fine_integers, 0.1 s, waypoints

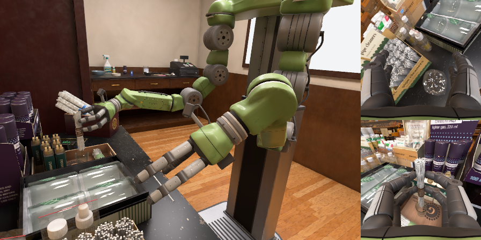R 708 -169 180, 84 49 -22, 50 -86 0, 14, tips 18 -15 145, 18 15 144, -18 14 145, -18 -15 145. L 609 317 208, 72 -28 -64, -64 -64 -43, 126, tips 18 74 147, 18 -74 147, -18 -74 147, -18 74 147. Camera 760 623 441, -49 -82 -31, -86 50 5
70803,-16950,17994,-21489,-5826,-17208,1359,1824,-1479,14498,1842,1480,14439,-1842,1442,14477,-1842,-1475,14479,60950,31661,20839,-24446,12852,-12837,12610,1842,7401,14657,1842,-7408,14653,-1842,-7408,14653,-1842,7409,14653

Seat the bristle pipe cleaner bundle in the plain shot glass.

70758,-16764,16428,-21490,-5828,-17205,0,1824,-534,14122,1842,196,13915,-1842,110,13917,-1842,-111,13902,60965,31623,20907,-24448,12851,-12832,12610,1842,7402,14656,1842,-7410,14652,-1842,-7410,14652,-1842,7410,14652
